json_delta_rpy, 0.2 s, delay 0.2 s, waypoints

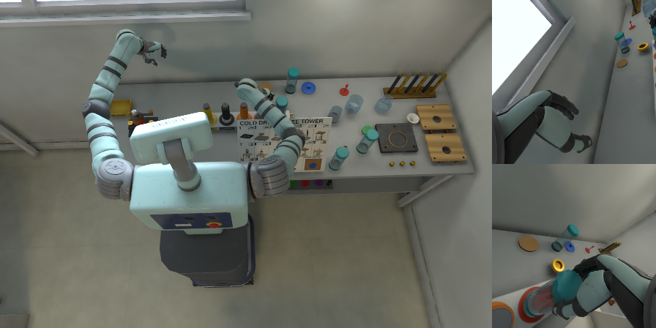R 543 -251 181, 0 1 -100, 51 -86 -1, 54, tips 15 7 105, 19 73 105, 4 73 105. L 652 195 358, 0 0 -100, -83 56 0, 40, tips 13 -13 105, 18 -66 105, 4 -65 105. Base. Camera -308 -159 1419, 40 0 -92, -3 -100 -1

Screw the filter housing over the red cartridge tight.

{"right": {"position": {"x": -0.9, "y": -1.0, "z": 0.1}, "rotation": {"roll": -0.4, "pitch": -0.2, "yaw": -13.9}, "grip": 0.73, "thumb": {"thumb_x": 0.8, "thumb_y": -2.1, "thumb_z": 0.0}, "index": {"index_x": 0.0, "index_y": 4.0, "index_z": 0.0}, "middle": {"middle_x": -0.2, "middle_y": 3.7, "middle_z": 0.0}}, "left": {"position": {"x": -0.5, "y": -0.9, "z": 0.4}, "rotation": {"roll": -0.2, "pitch": 0.0, "yaw": 0.1}, "thumb": {"thumb_x": 0.1, "thumb_y": 0.2, "thumb_z": 0.0}, "index": {"index_x": 0.0, "index_y": 0.1, "index_z": 0.8}, "middle": {"middle_x": 0.0, "middle_y": -0.2, "middle_z": 0.0}}, "base": {"forward": -0.2, "left": -0.2, "turn_left": 0.0}}
